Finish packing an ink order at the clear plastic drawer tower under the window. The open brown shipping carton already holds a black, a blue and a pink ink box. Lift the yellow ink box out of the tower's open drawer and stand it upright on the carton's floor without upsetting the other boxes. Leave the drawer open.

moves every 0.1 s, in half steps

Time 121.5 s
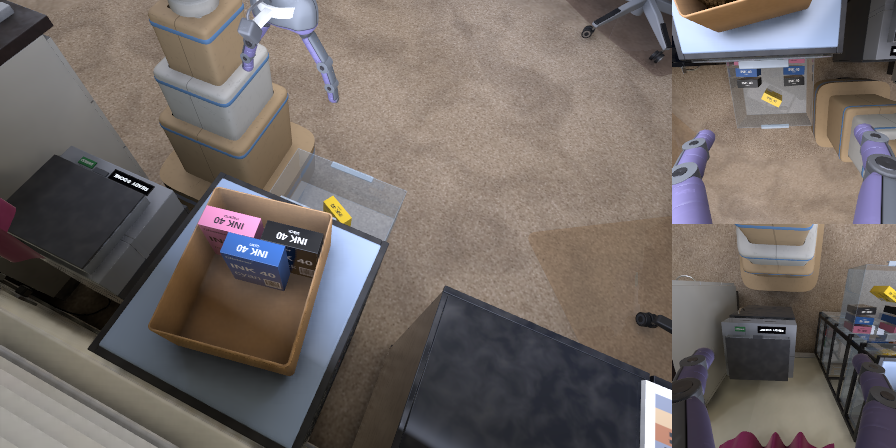C562 R391591423500600500591500458126t500426646i500574647e346515450 L485602366500600500409500541126t500575646i500426647e445514399

R498498504 L500496504t500499500i500501500
L500502504498496500500t500488500i500512500
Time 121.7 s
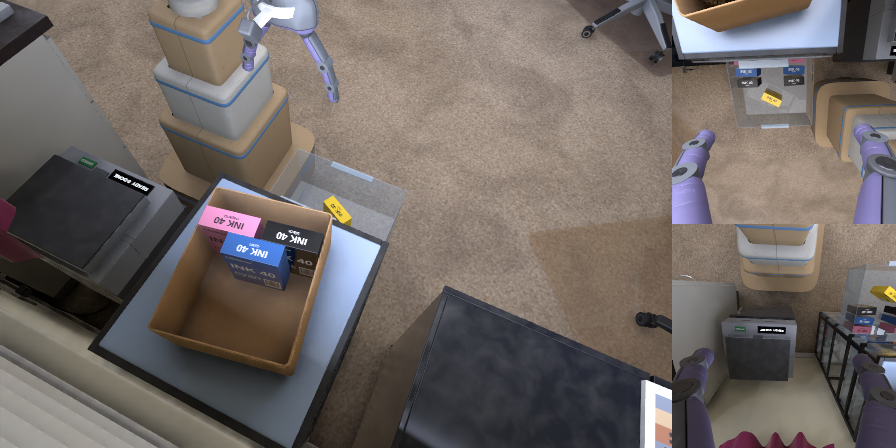C562 R391591423500600500591500458126t500426646i500574647e346515450 L485602366499600500409500541126t500574646i500427647e445514399

R496498506 L500512506496486502500
R496498506e498490506 L501522508496478502500t500489500i500511500
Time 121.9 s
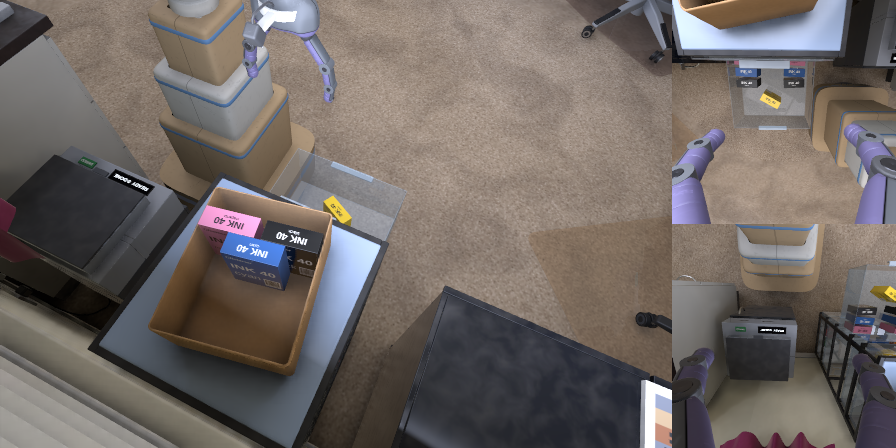C562 R391591424500600500591500458126t500426646i500574647e345515450 L485604367499600499406499535110t500564646i500437647e445515399

R496498506e497486508 L503530510494472502500t500493499i500510499
R494496505e498490506 L505536512492468501500t500494500i500511500
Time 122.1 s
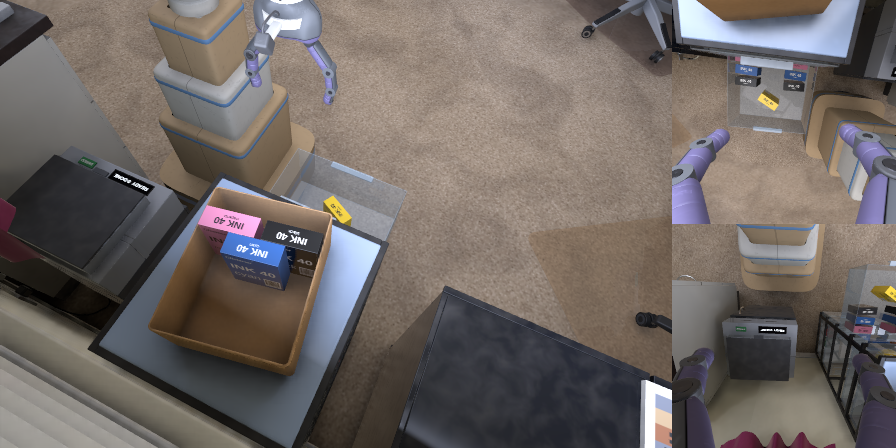C562 R390591424500600500591500458126t500426646i500574647e345513451 L485608367498600496403499524101t500560646i500442647e445516398

R494496505e496494504 L505538512492466501500t500495500i500511500
R494498505e498492504 L505540510492464501500t500494500i500512500
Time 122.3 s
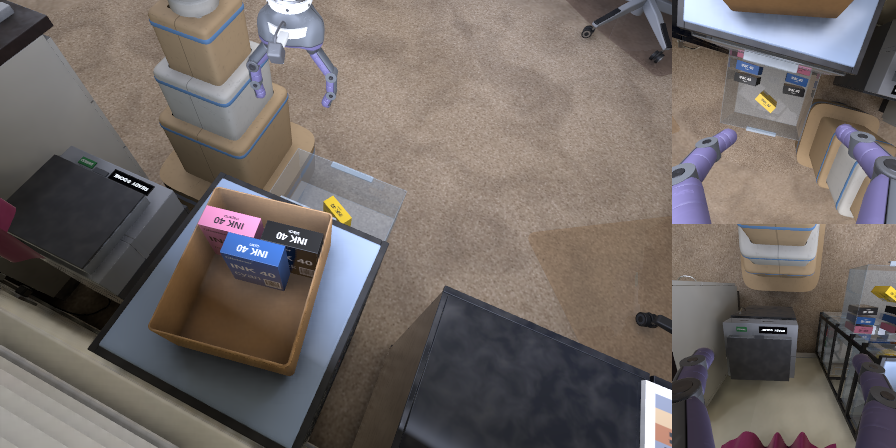C562 R390591424500600500591500458126t500426646i500574647e345512452 L486613368499600493401499511091t500557646i500449647e444519397

R494498505e498490506 L507540513492464499500t500493500i500512500
R494498505e498492506 L507542513492464499500t500492500i500512500
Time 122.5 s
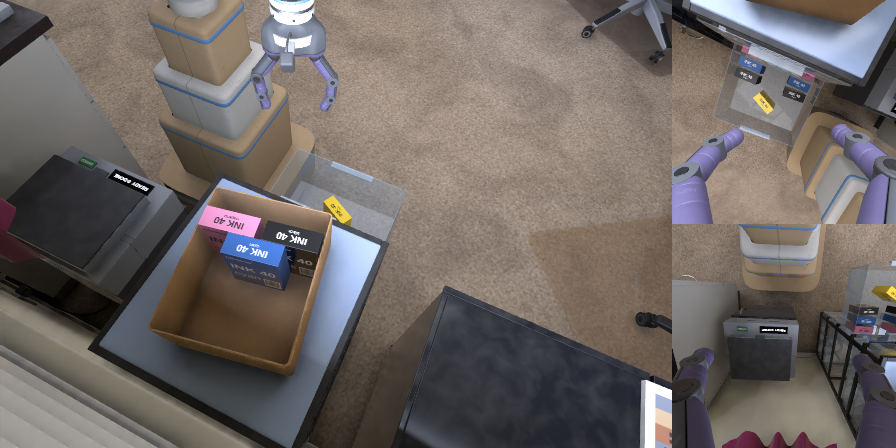C562 R389591424500600500591500458126t500426646i500574647e344511453 L487618369500600490400500497079t500552646i500456647e444521396

R496498506e498492506 L507542513492464499500t500492500i500505500
R496498506e498492506 L507544513490464497500t500492500i500505500
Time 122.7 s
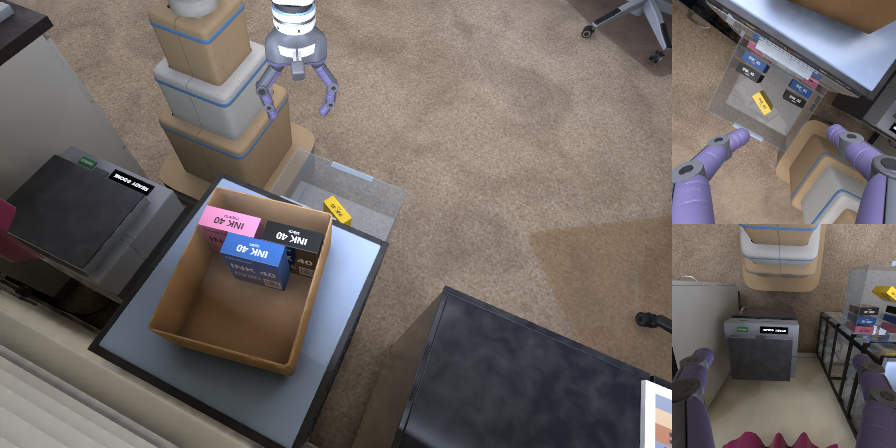C562 R389591425500600500591500458126t500426646i500574647e344510453 L488623370502599487402499483071t500547646i500460647e444524395

R496498506e498492506 L509544513490464497500t500492500
R494498505e498492506 L511548513490464497500t500492500
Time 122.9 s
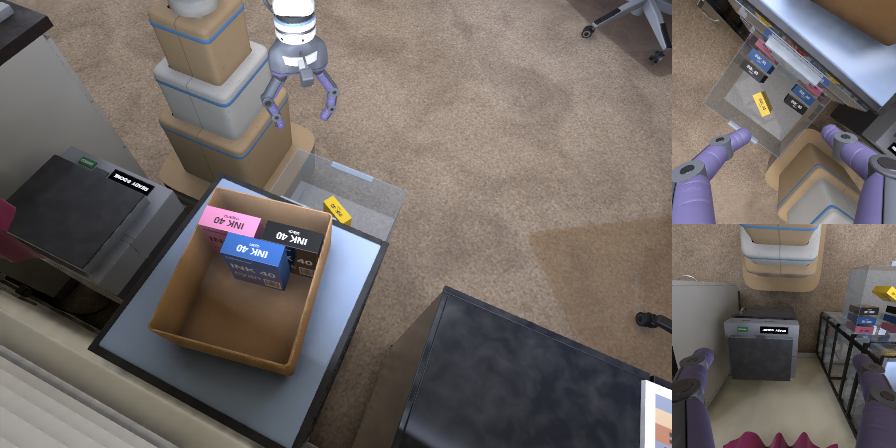C562 R388591425500600500591500458126t500426646i500574647e343509454 L489629371505599485405499469064t500542646i500461647e443528394

R494498505e498492506 L513548513490464495500t500499500i500506500
R496496506e498492506 L513548511492466495500t500496499i500511498
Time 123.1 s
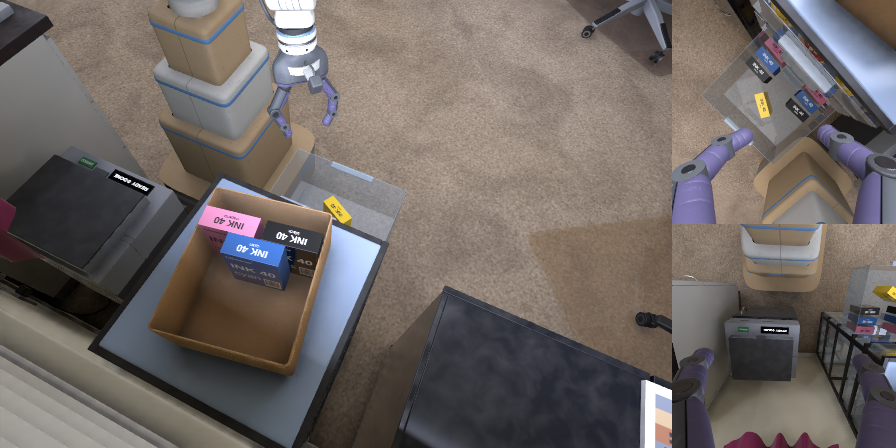C562 R388591425500600500591500458126t500426646i500574647e343508455 L491635372508598482410500456060t500540646i500464647e442533393

R494496505e498492506 L515552511492468495500t500497500i500504500
R494498505e498494504 L515548509490472495500t500498500i500497500
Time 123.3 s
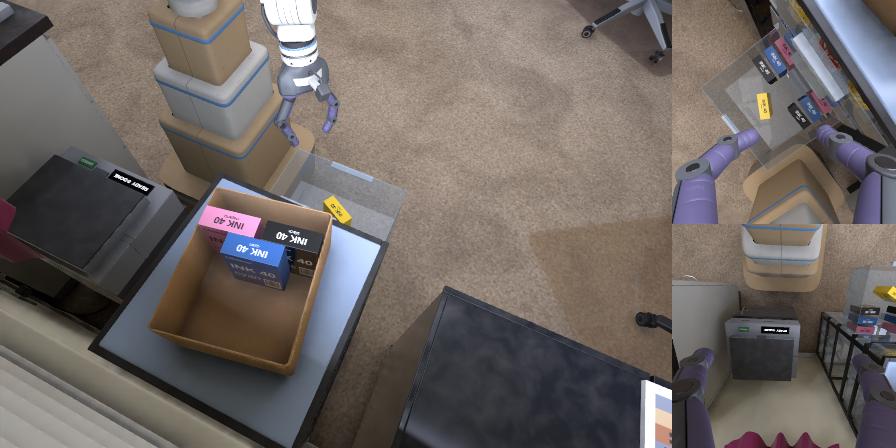C562 R387591425500600500591500458126t500426646i500574647e343507455 L493641373512597481416500446052t500538646i500469646e441539392

R494498505 L511540507492478495500
L508524505496486498500
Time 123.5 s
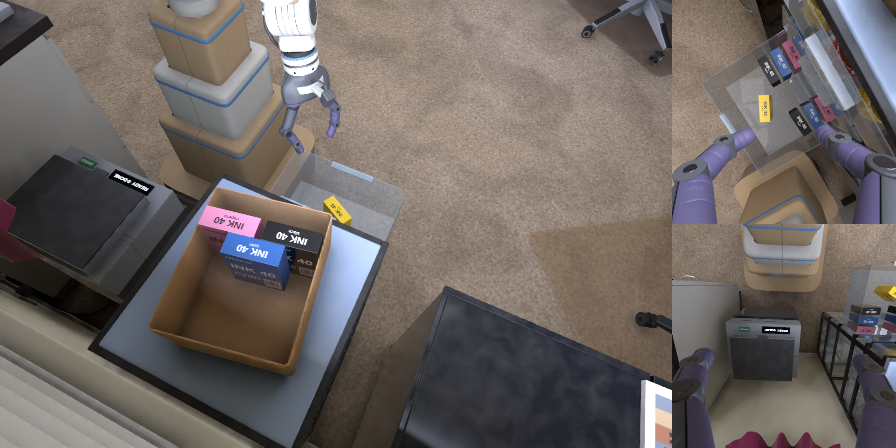C562 R387591425500600500591500458126t500426646i500574647e342506456 L494645373515597480420500440057t500538646i500464646e440543392

L504506504498494498500
hold
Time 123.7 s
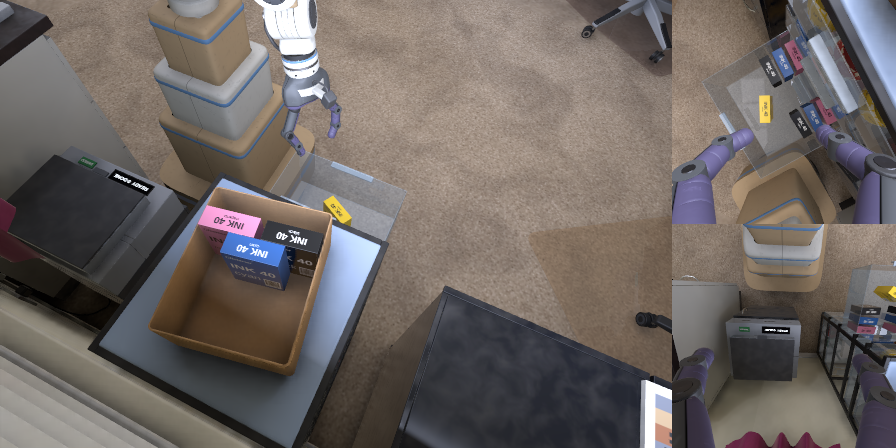C562 R387591425500600500591500458126t500426646i500574647e342506456 L494646374516597480421500438058t500538646i500463646e440545392

L500496502
hold
hold
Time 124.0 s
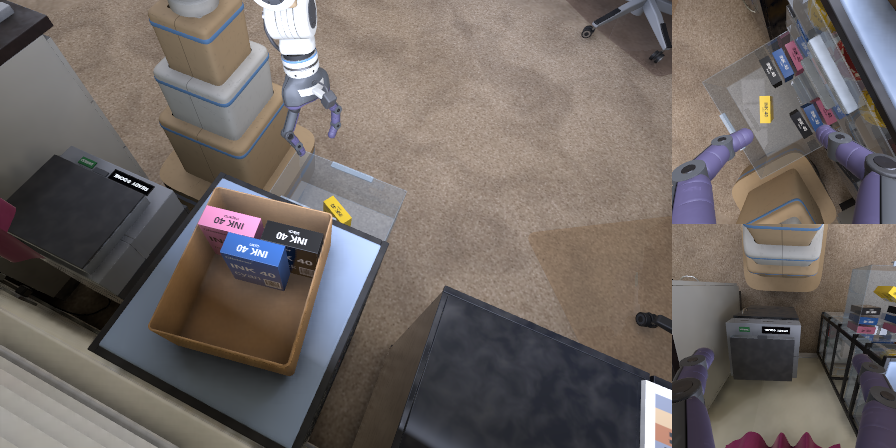C562 R387591425500600500591500458126t500426646i500574647e342506456 L494646373516597480421500438058t500538646i500463646e439545392

hold
R498496506 L498494506
hold
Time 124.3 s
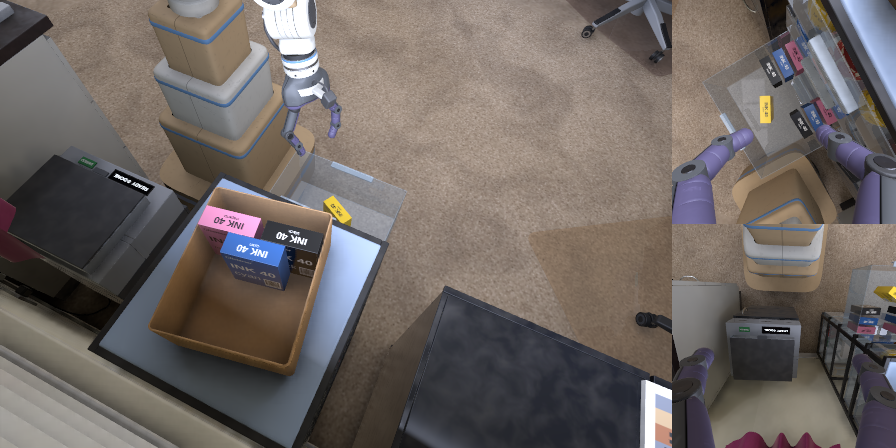C562 R387591426500600500591500458126t500426646i500574647e342506456 L494645374516597480421500438058t500538646i500463646e439545392

L500494504
hold
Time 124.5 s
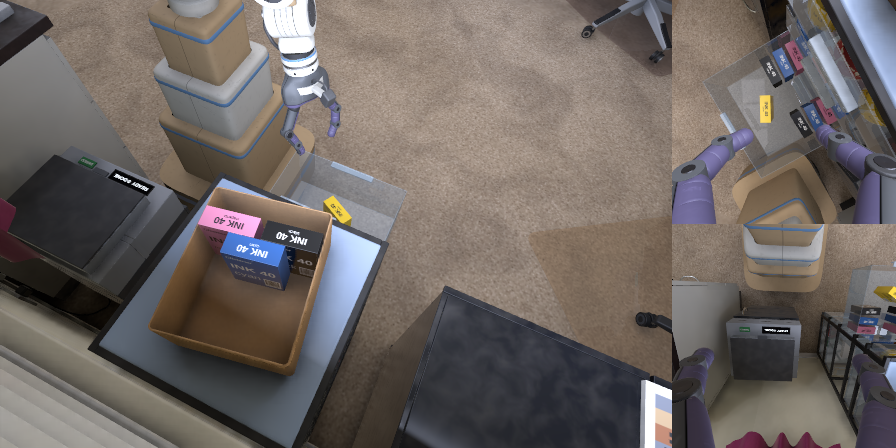C562 R386591426500600500591500458126t500426646i500574647e342506456 L494645374516597480421500438058t500538646i500463646e439545392

R500498504
L500498502
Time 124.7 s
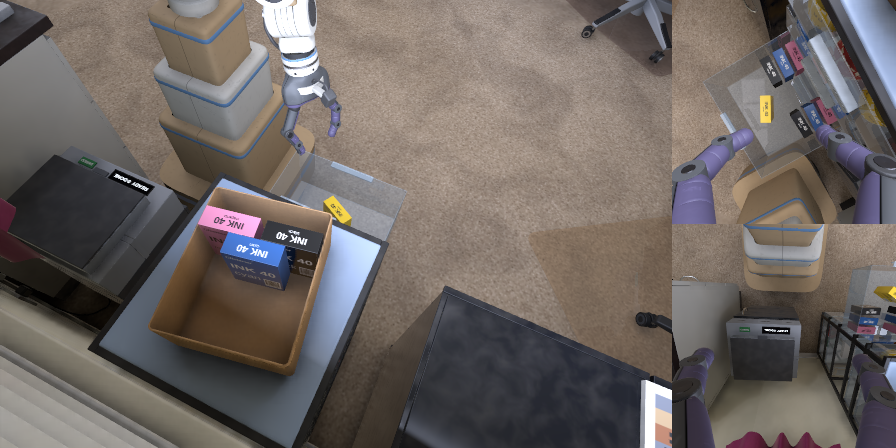C562 R387591426500600500591500458126t500426646i500574647e342506456 L494645374516597480421500438058t500538646i500463646e439545392

R500508504e495530488 L500508502e488534505
R498526504e490564475 L500524502e477574510
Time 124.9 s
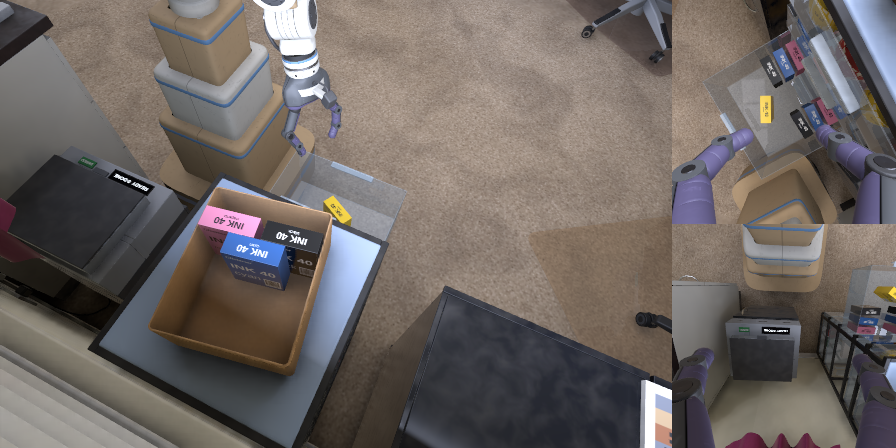C562 R387592426500600500591500458126t500426646i500574647e342508455 L495647374516597480421500438058t500538646i500463646e438547393

R498540504e490582473 L498538502e475596514
R498542502e496576478 L498542502e481596513
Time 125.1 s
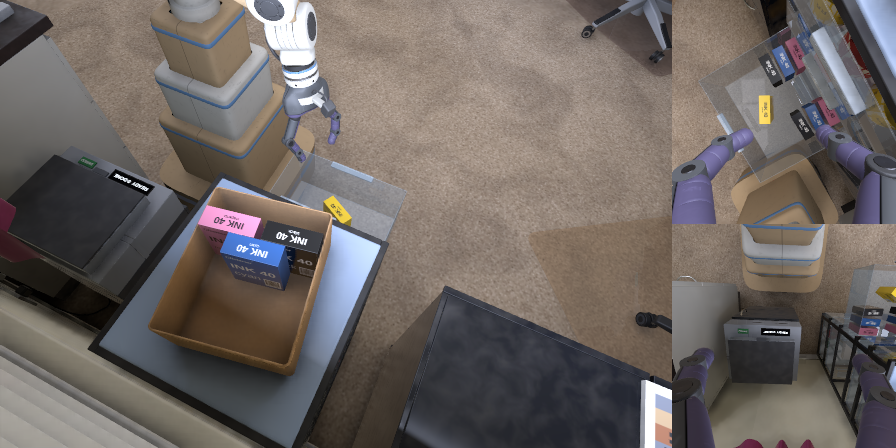C562 R386597426500600500591500458126t500426646i500574647e340518452 L494652374516597480421501438058t500538646i500463646e436558394

R500540504e499560486 L500540504e487592513
R500530506e502542496 L500530504e491580511
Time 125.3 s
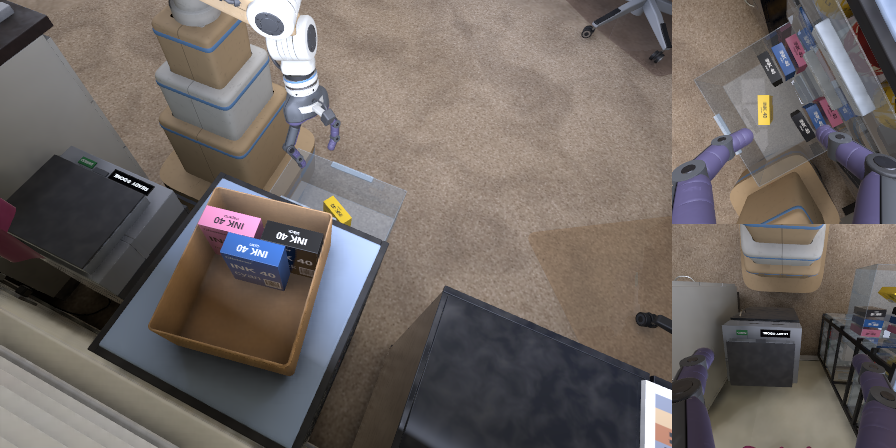C562 R386602426500600500591500458126t500426646i500574647e340524450 L495657374516597480421500438058t500538646i500463646e434568396

R500514504e502520502 Le493556509
L498498502
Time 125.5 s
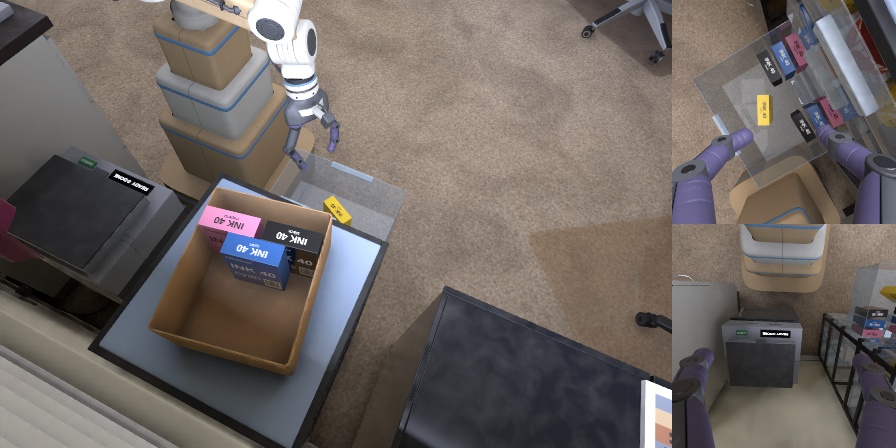C562 R387603426500600500591500458126t500426646i500574647e340527450 L494657374516597480421500438058t500538646i500463646e433575397

hold
hold
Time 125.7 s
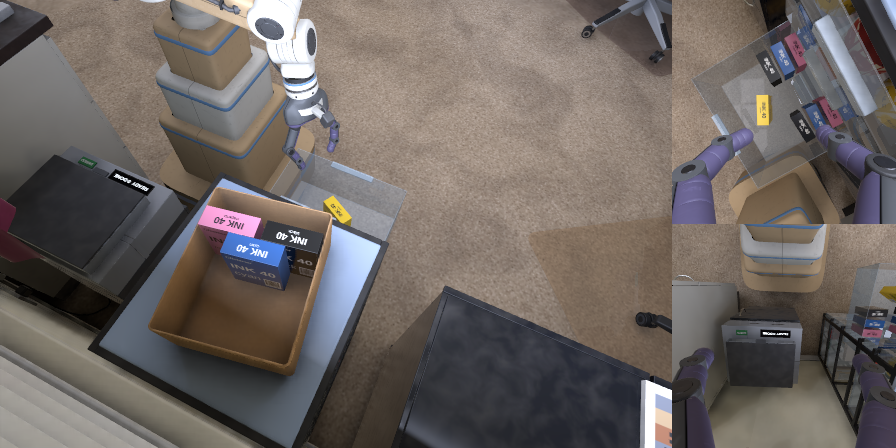C562 R387603426500600500591500458126t500426646i500574647e340527451 L494657374516597480421500438058t500538646i500463646e433575397

hold
L510516499
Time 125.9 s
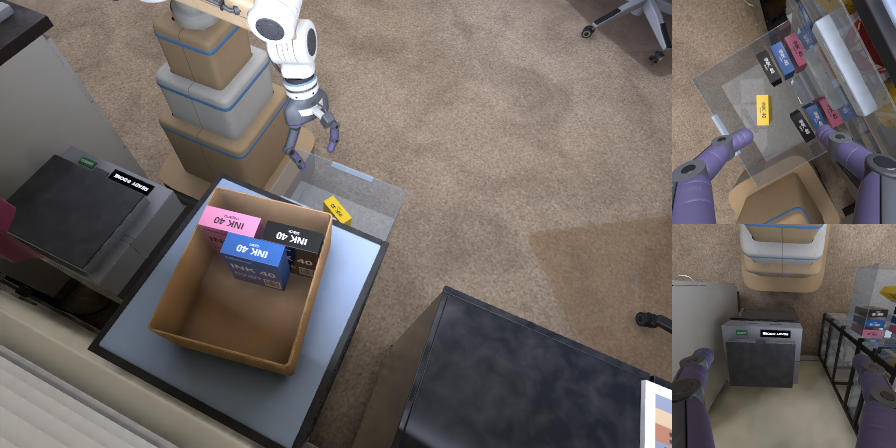C562 R387603426500600500591500458126t500426646i500574647e340527450 L495658373516597480421500438058t500538646i500463646e433575397

L522534496500502500500
L533552493
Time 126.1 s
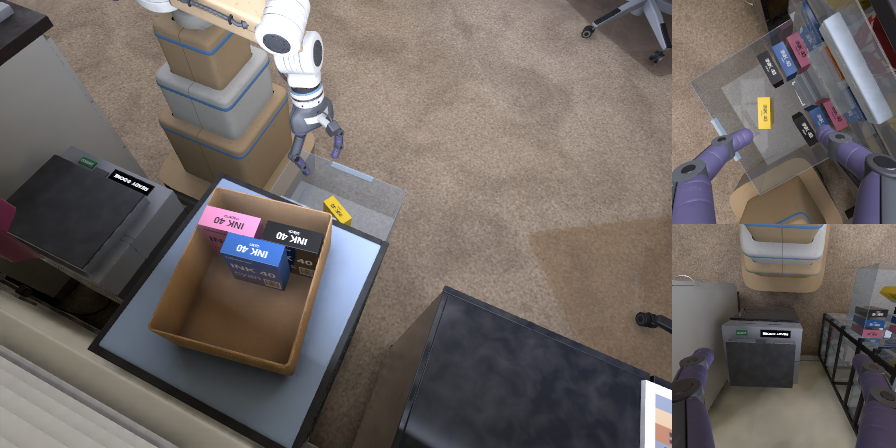C562 R387603426500600500591500458126t500426646i500574647e340527450 L498663373516597480421500439058t500538646i500463646e436578396

L537564489498502500500
L539574489496504498500
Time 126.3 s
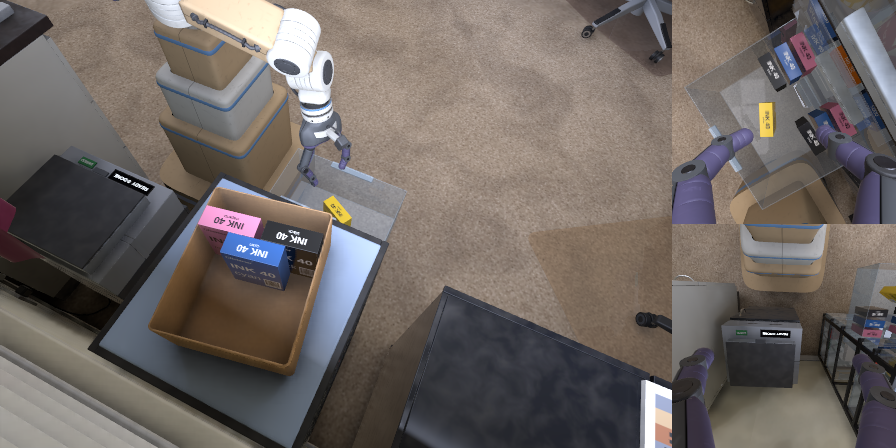C562 R387603426500600500591500458126t500426646i500574647e340527450 L502671371516597480420500440058t500538646i500463646e440584395

L541580489492504495500
L537584491490504495500
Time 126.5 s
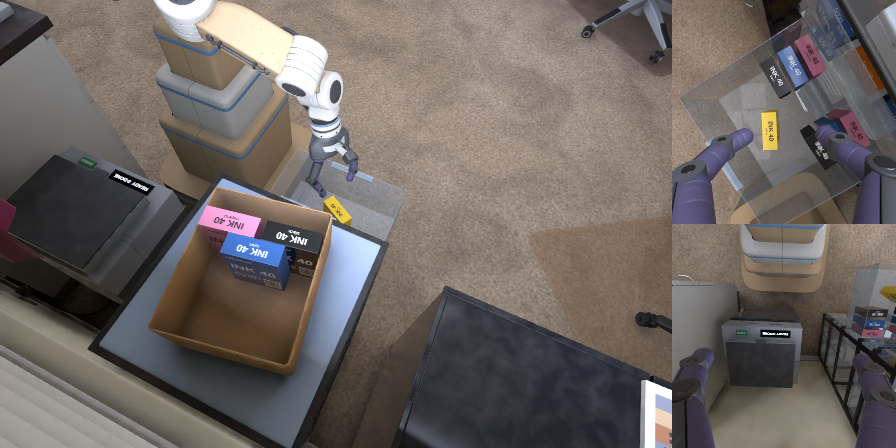C562 R387603426500600500591500458126t500426646i500574647e340527450 L507681369517596477419500441058t500538646i500463646e444591396

L533588495489504493500
L528590498485502489500
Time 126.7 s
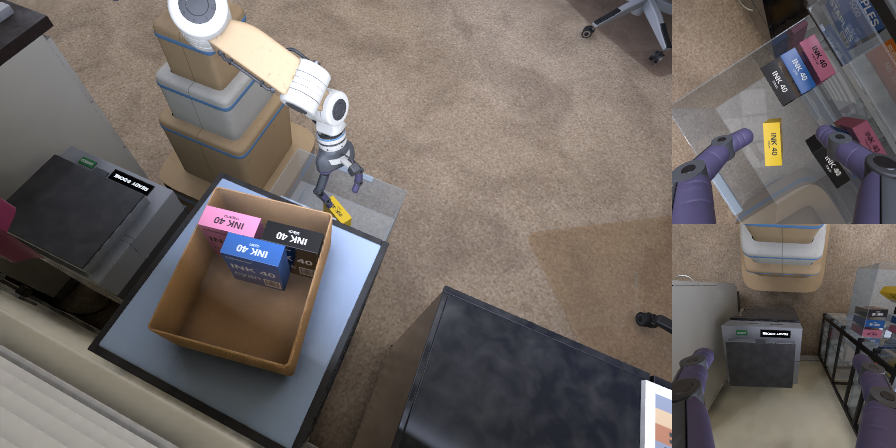C562 R387603426500600500591500458126t500426646i500574647e340527450 L511691369519595474419500442058t500538646i500463646e447598399

L524592500481502486500
L520592506479502486500e519558540
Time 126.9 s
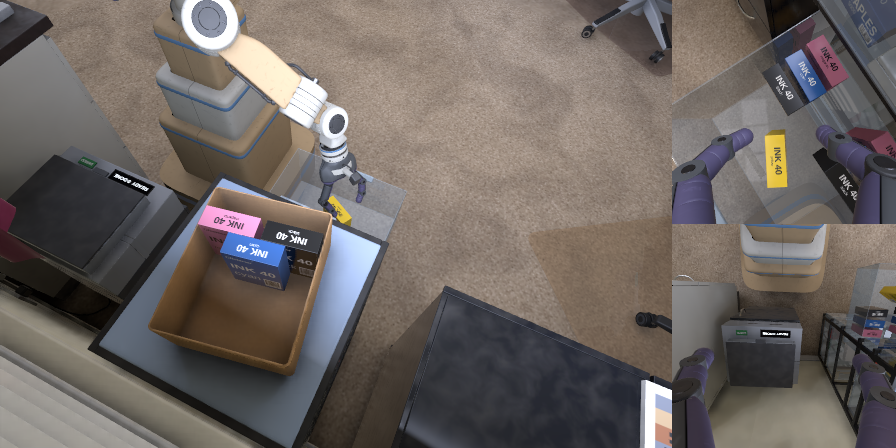C562 R386603426500600500591500458126t500426646i500574647e340527450 L513702368523592468418500442058t500538646i500463646e449605403

L517592511479502486500
L511582517477500484500e521564558
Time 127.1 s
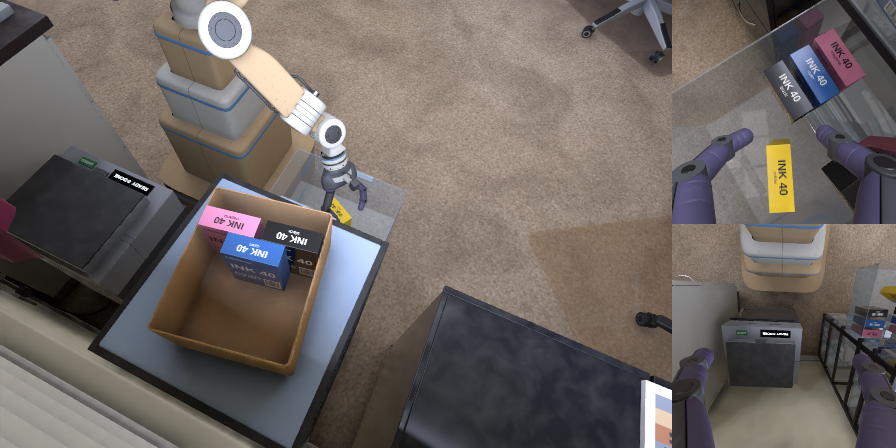C562 R387603426500600500591500458126t500426646i500574647e340527450 L516712369528588462418501443058t500538646i500463646e452611407

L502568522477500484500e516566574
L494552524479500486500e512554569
